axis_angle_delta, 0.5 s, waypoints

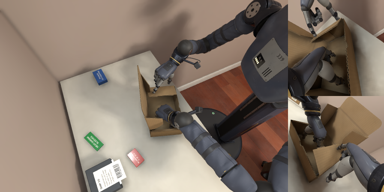R 492 -81 95, 19 15 -97, 79 56 24, 73, tips 15 -12 123, 19 107 123, 6 43 74, -10 40 66, -22 39 59. L 487 62 15, 3 0 -100, -40 92 -1, 61, tips 14 7 123, 15 -95 127, 6 -43 74, -10 -40 66, -21 -39 60. Base. Camera 623 380 776, -4 -52 -85, -100 9 0

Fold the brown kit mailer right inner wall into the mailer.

right position: 0.6 -0.3 -3.1; rotation: -0.79 0.34 -0.51 16.7; gripper: 6.9; thumb: 0.0 0.0 0.1; index: 0.0 -0.7 0.3; middle: 0.0 0.0 -0.1; ring: 0.0 0.0 0.0; little: 0.0 0.0 0.0
left position: -0.4 0.2 -1.7; rotation: 0.75 0.62 -0.22 2.3; gripper: 6.4; thumb: 0.0 0.1 0.0; index: 0.4 -0.3 0.0; ring: 0.0 0.0 0.0; little: 0.0 0.0 0.0
